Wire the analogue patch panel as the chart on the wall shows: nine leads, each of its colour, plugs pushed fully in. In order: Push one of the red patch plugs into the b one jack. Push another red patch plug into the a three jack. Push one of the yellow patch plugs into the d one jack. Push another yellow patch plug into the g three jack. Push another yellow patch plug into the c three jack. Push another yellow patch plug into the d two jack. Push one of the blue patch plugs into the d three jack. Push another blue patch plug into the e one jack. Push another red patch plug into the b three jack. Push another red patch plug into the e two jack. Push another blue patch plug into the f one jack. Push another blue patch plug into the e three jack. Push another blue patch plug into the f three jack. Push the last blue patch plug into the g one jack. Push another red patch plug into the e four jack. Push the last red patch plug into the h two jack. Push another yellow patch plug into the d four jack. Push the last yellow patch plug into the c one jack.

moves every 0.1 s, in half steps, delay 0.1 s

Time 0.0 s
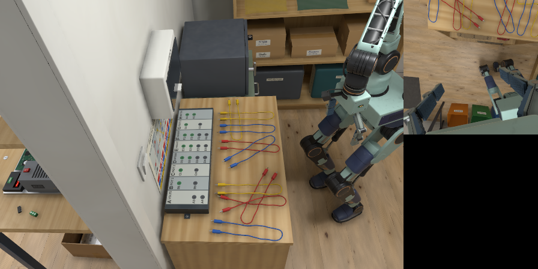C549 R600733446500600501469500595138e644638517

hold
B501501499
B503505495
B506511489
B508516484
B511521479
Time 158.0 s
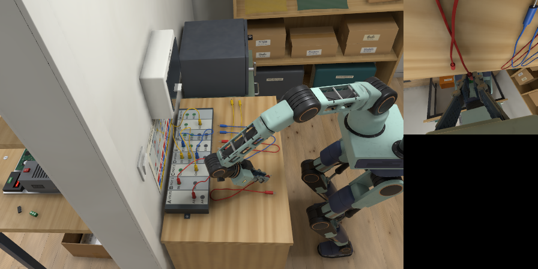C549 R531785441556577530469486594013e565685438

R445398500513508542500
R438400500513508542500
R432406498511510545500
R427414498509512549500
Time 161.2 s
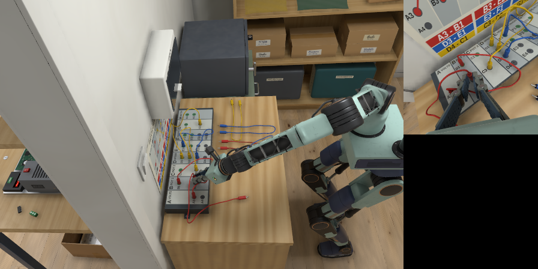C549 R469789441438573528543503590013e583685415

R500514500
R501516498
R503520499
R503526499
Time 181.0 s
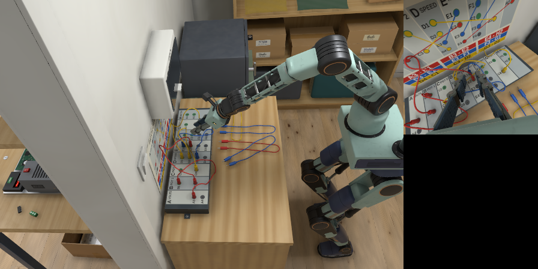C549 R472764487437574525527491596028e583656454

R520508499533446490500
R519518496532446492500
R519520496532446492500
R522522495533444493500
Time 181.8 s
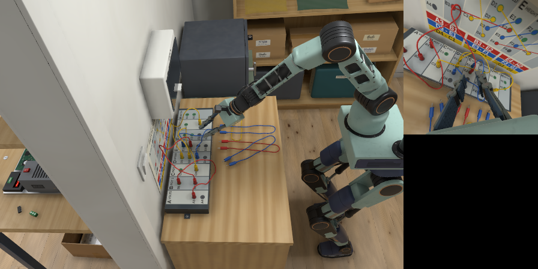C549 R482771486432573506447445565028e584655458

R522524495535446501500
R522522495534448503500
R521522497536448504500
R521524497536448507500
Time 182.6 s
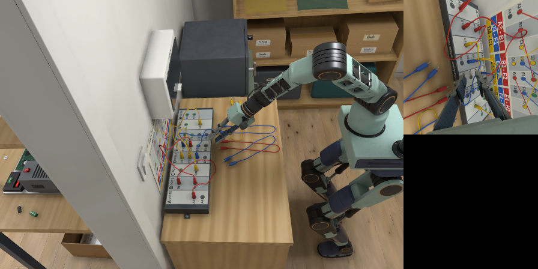C549 R491780484429569489433428482028e576665447

R520522494536448514500
R520522494536450514500
R520522499536450514500
R518520498537450517500
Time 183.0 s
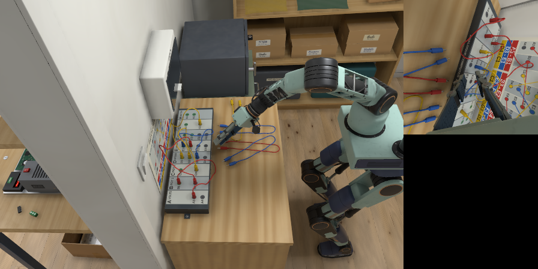C549 R496785483429567479458435436028e570674443

R519522496536450519500
R519520496535452520500e469556485
R518520498536452521500
R517520497537452524500
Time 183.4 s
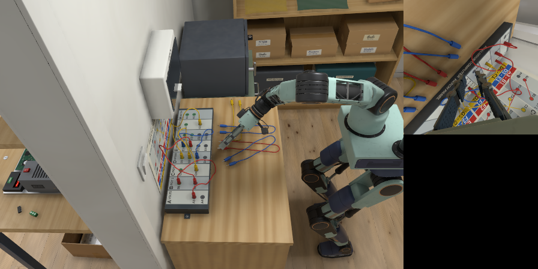C549 R500789482429564471495454412028e564685439

R514520497534452525500
R513520499534454525500
R510520499534456525500
R508518498531462522500
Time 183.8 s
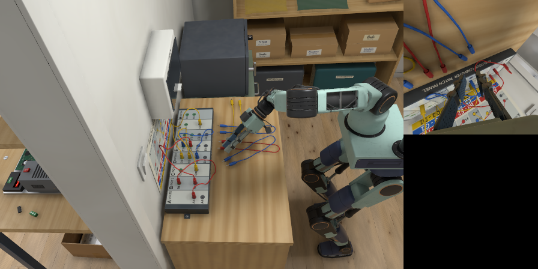C549 R503794481429560462533481408028e559697439

R507516500525466521500
R504520501518476516500
R502528501511486509500
R500526500
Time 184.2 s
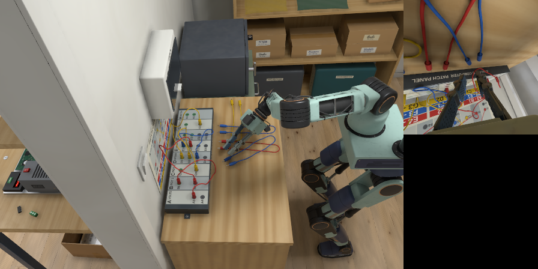C549 R504797481430558458551498414028e555706440

hold
R500502500500500500500
hold
hold
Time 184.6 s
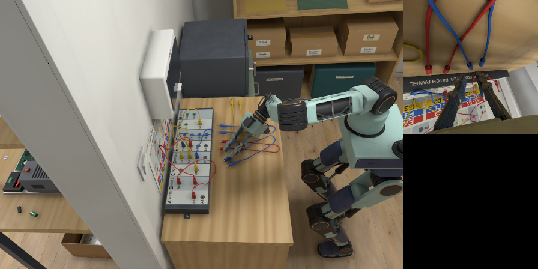C549 R504800481430557457552499415028e555708440

R498516499
R497528498502498501500
R497530498
R500522500
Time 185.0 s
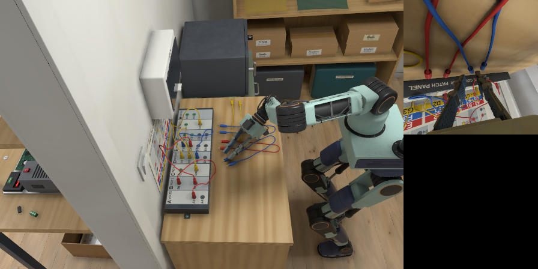C549 R503805481431557457553500415028e554711441

R500514500
R500508500
hold
hold
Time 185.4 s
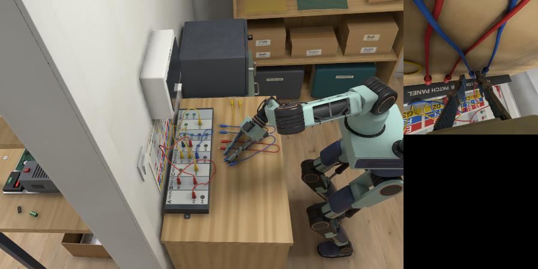C549 R503807481430557457553500415028e553713441

R500500500500500500472
hold
hold
hold
hold
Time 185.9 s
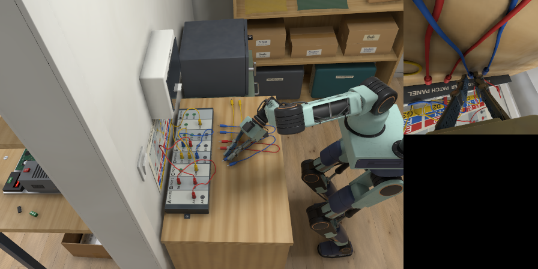C549 R503807481430557457553500415013e553713441

hold
hold
hold
R507462500e509478489
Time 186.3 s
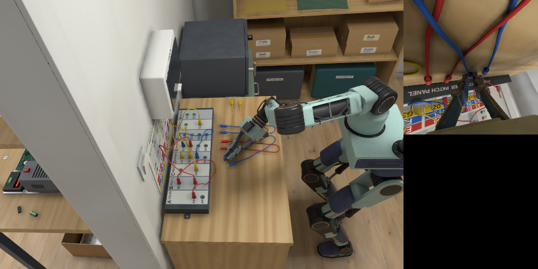C549 R503807481430557457553500415013e553713441

R514424500e519450482
R518402498498502499500e526430481
R520396499495502497500e531422485
R522388500495502497500e538416486
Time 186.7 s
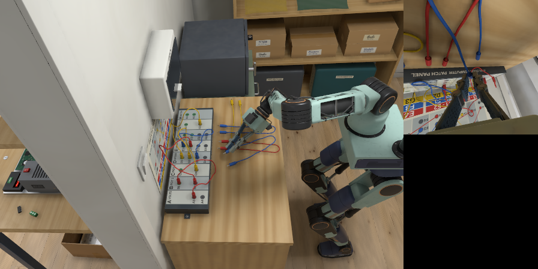C549 R507788481430558457551499414013e559699437

R522380500493502496500e546412487
R520378499492504495500e554412487
R522378500492504495500e560416489
R522380500492504495500e564422487
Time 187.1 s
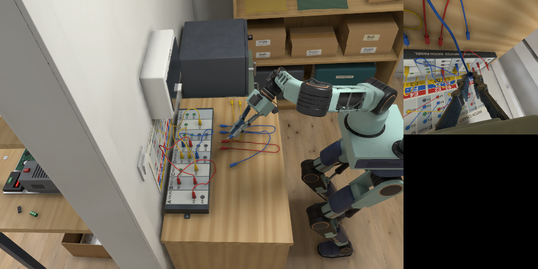C549 R512762481431558457548493413013e571680433

R522378500492504495500e568430487
R523378498493506493500e572438485
R523378498491506492500e568448484
R523378498490506493500e561458487
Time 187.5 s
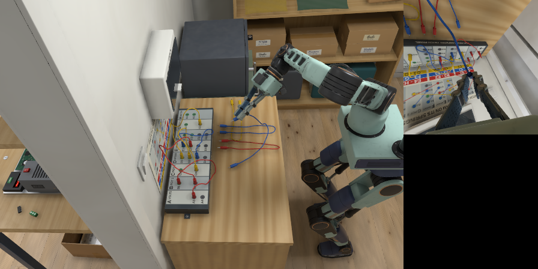C549 R517735480432560457543485411013e586667429

R523380498488508492500e555468488
R523378494488508492500e568456499
R523380494489508491500e569456504
R525378495488508490500e572456511
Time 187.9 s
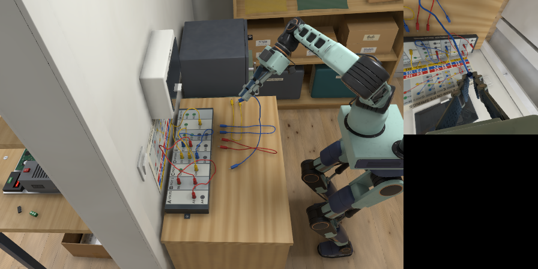C549 R523709479433560457536475410013e600659428

R523382494486510488500e561464513
R524380492484512487500e558466517
R524382492483514486500e548472517
R525384490482516484500e548472525
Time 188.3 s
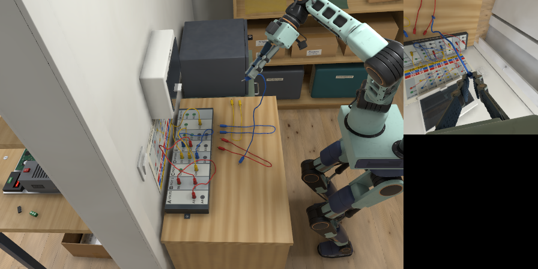C549 R528683478435562456524462411013e612652430

R524388489479520481500e540474526
R524396485473526475500e535476527
R521414483470528473500e527480527
R513448487478518483500e516488520
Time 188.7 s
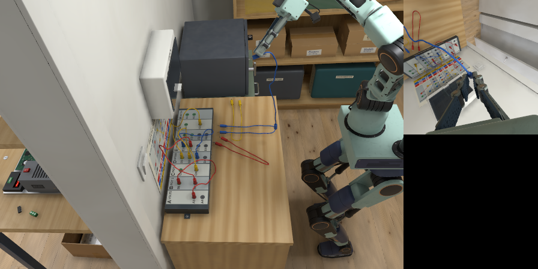C549 R533661475438566456500445417013e620647436

hold
hold
R498502499500500500500
hold
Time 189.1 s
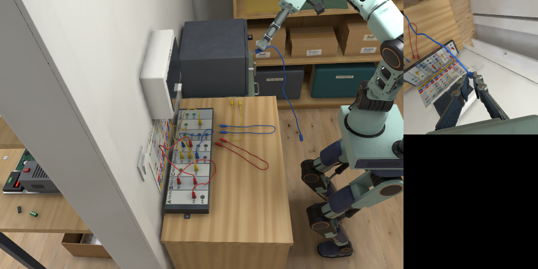C549 R534659474439565455497441419013e621646437

hold
hold
hold
hold
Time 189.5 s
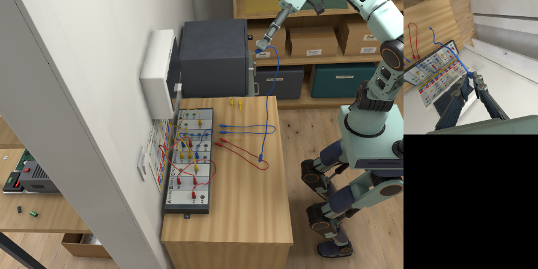C549 R534659474439565455497441419013e621646437

hold
hold
hold
hold
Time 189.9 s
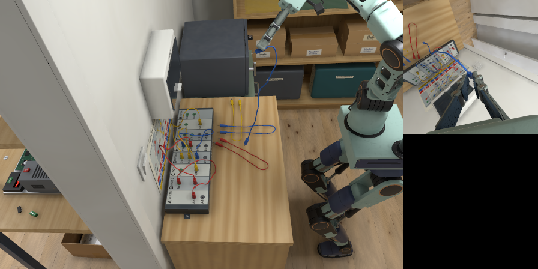C549 R534659474439565455497441419013e621646437

hold
hold
hold
hold
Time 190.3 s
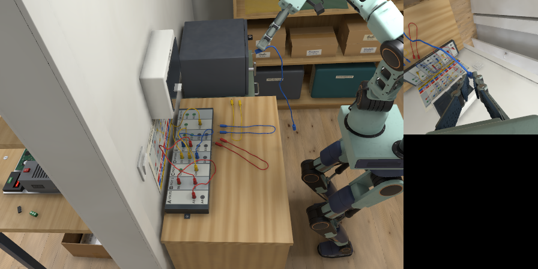C549 R534659474439565455497441419013e621646437

hold
hold
hold
hold
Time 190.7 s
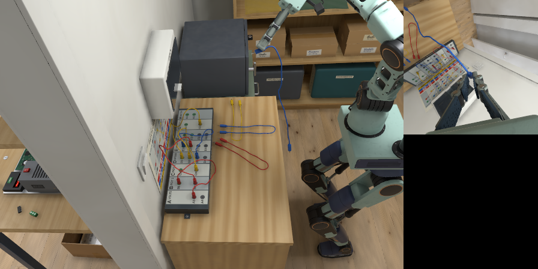C549 R534659474439565455497441419013e621646437

hold
hold
hold
R501500491487516484500e508496503
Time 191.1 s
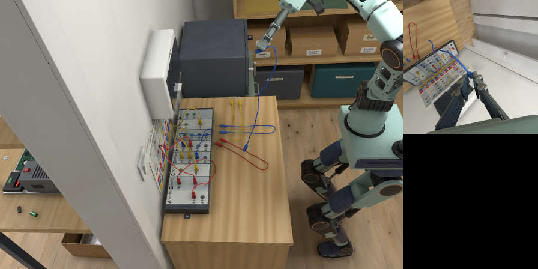C549 R534659474439565455494440420013e621646437

R502504482473532468500e513496502
R498524477468538465500e503504492
R493544481468540465500e494510484
R489556483468540465500e504504491
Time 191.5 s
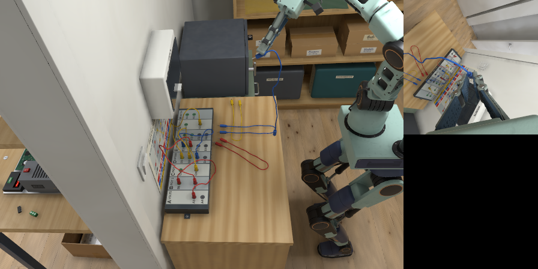C549 R533666470444570456457430443013e622647435

R488560485469540463500e504502493
R488562490471540464500
R482568491471540464500
R478570493471542464500
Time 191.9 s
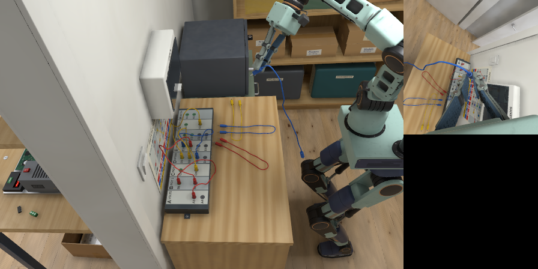C549 R529680467450574455427436477013e620648433

R475572498474544464500
R470576502475544465500
R465582506475544465500
R459584511475544465500
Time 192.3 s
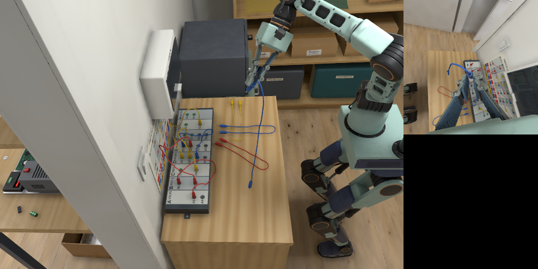C549 R522697468456577455411457515013e611651432

R455586518477544466500
R448590525479542467500
R444588530482540469500
R441588535485538471500
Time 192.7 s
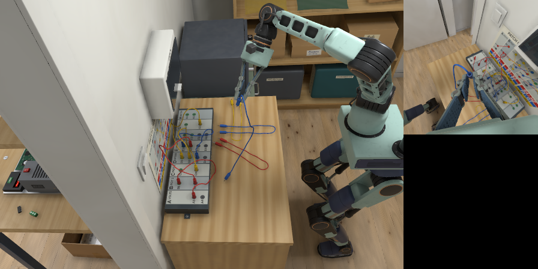C549 R511717474462580455413485547013e596655437

R438586541488536475500
R433586547490528482500e409552529
R430584552493518488500e411558537
R431582555e418558545
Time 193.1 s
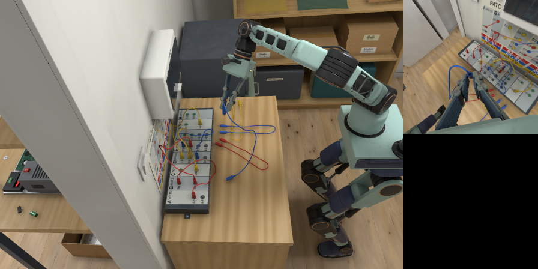C549 R499733482465582455421500562013e576666444

R427580560e424560551
R426576562e430562557
R425574563e435566563
R427570564e443566568
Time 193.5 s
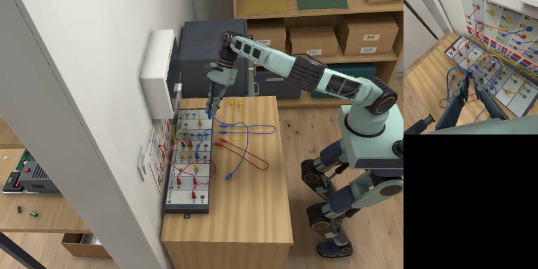C549 R483750496465582455422501562013e560680458

R431564562e454564570
R440554556e465560565
R448546547
R462538537
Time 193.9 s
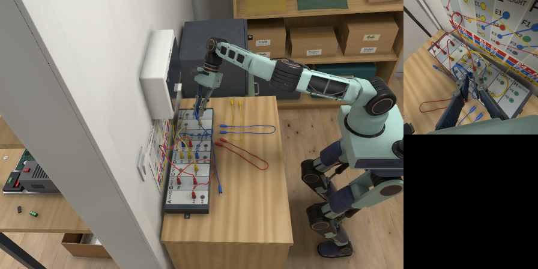C549 R470763508465582455422501562013e552694473

R473530527
R486516515
R495504504502500501500
hold
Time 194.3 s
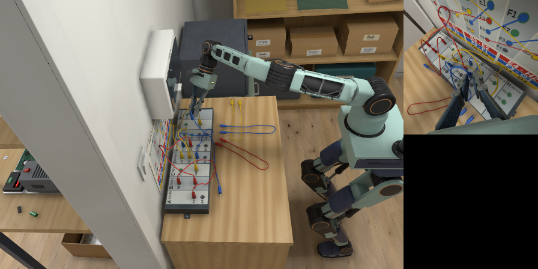C549 R467767512464582456422500563013e550698478

hold
R501510510501502498500
R500522522
R497542527
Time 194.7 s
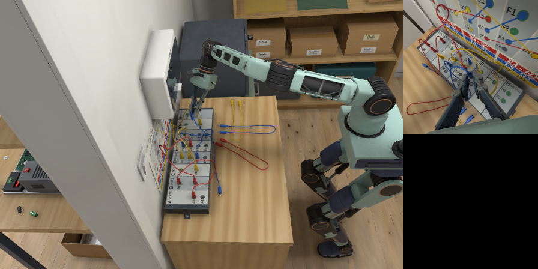C549 R467769514465583457423500563013e550699479

R494556524
R487566520
R477566514
R470554506
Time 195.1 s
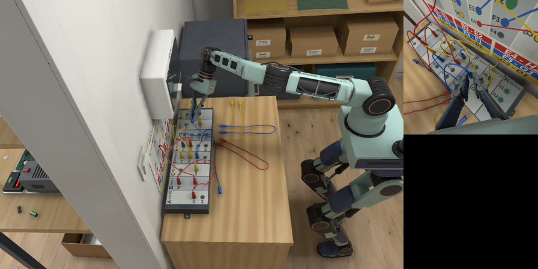C549 R464783518465583456422500563013e548708486

R467536503
R465524499
R467516495
R478510486
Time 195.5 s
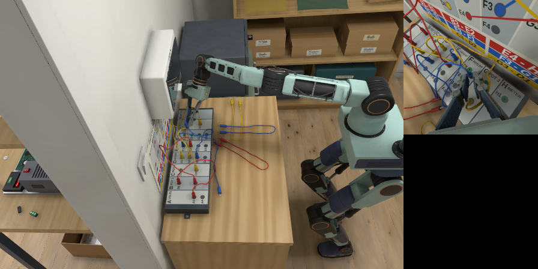C549 R457789518465583456422500563013e548716493

R491504473
R497500467
R499498468
R497500486
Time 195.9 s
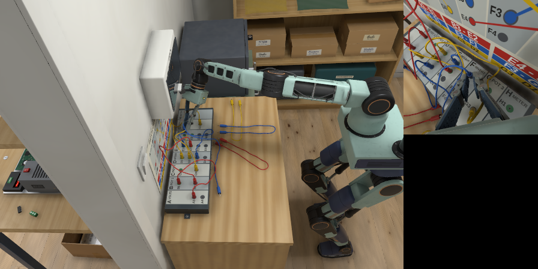C549 R455789511464583457423500563013e547715487

R496498499
R497500505
hold
R500500500
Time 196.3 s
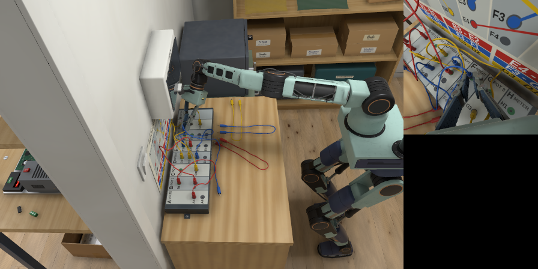C549 R455789512465583457423500563013e547715488

hold
R500500500
R499506502
R499510502
R499514502
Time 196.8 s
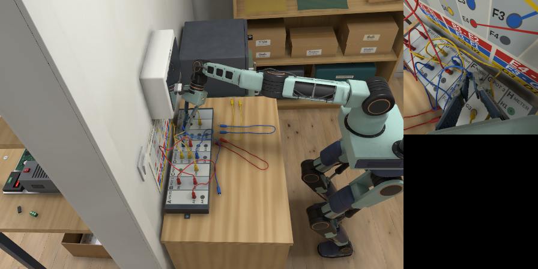C549 R455790512465583457422500563013e547716489

R500516500
R502520501
R501526503
R502530504
